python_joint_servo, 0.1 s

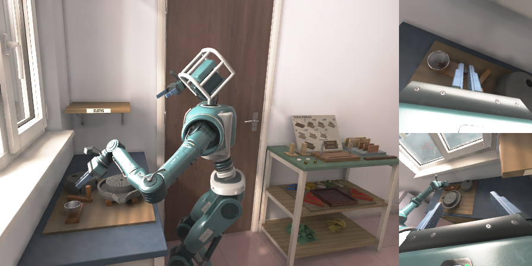R joints 75 91 -18 136 -59 66 26, 314 -213 446, 65 61 -46, 61 -77 -16, 110. L joints 43 50 -45 112 -160 91 70, 548 330 124, 64 36 -68, 50 -87 1, 11. Torso joints 362. Base. Camera -10 1323 624, 7 -97 -24, -100 -8 4
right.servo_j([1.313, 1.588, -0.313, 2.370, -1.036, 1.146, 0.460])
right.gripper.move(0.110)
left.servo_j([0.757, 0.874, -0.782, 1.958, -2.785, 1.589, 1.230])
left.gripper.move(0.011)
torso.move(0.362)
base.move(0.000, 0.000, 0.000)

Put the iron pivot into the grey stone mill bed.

right.servo_j([1.314, 1.584, -0.310, 2.369, -1.038, 1.151, 0.463])
left.servo_j([0.900, 0.849, -0.916, 2.052, -2.737, 1.735, 1.338])
left.gripper.move(0.000)
